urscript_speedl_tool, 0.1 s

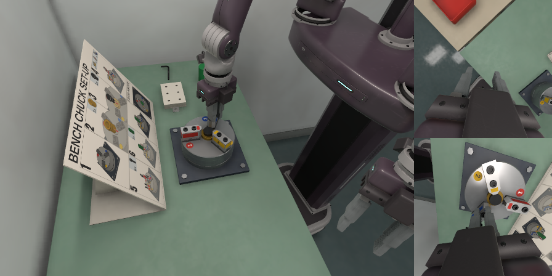R 40 497 495, 1 100 0, -79 0 -61, 12. L 267 395 132, -22 94 -27, -78 -1 63, 48. Base. Camera 624, 3 77 63, 100 -4 0

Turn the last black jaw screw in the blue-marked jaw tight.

speedl(in_tool([-0.007, 0.024, 0.000, 0.02, 0.00, 2.07]), a=5) # right
rq_move(255) # right
speedl(in_tool([0.000, 0.000, 0.000, 0.00, 0.00, 0.00]), a=5) # left
rq_move(125) # left
set_base([0.000, 0.000, 0.00])
